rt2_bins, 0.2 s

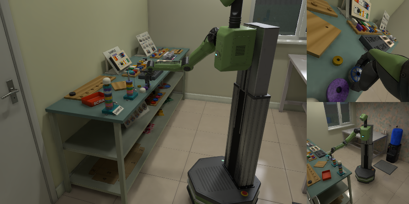R 482 -591 18, 0 0 -100, 2 -100 0, 49, tips 14 13 125, 24 76 125, 6 78 126, -10 43 56. Base. Camera 715 1330 741, -13 -90 -42, -99 15 -2

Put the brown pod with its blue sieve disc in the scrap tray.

0 129 129 141 128 128 122 70 129 123 128 128 137 128 128 137 128 128 127 132 128 128 128
